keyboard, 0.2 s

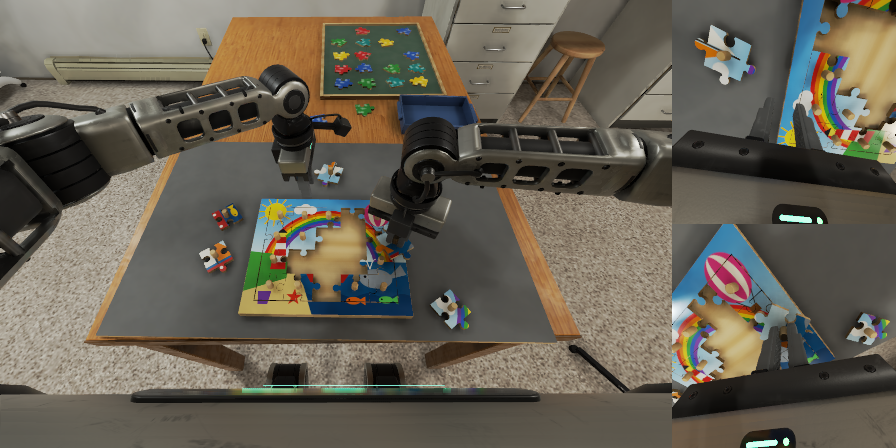R 111 435 250, 0 100 0, 90 0 -44, 10. L -61 444 384, 8 100 -1, -7 -1 -100, 26. Base. Head 0 57. Camera 514, 0 84 54, 100 0 0

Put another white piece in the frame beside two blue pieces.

R> a32 s10 e12 x10 L> d20 w35 q17 l2
